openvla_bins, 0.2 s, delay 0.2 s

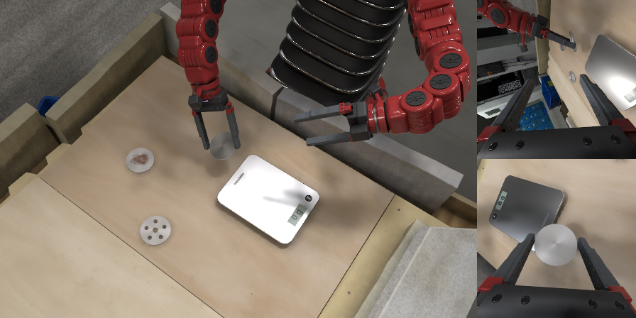R -43 -38 1188, 22 86 46, -91 1 42, 75. L 149 -63 1032, -91 14 39, 40 53 75, 80. Camera 1106, 1 -49 -87

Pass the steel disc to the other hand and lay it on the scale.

130 123 120 137 153 127 208 122 126 132 105 136 142 255
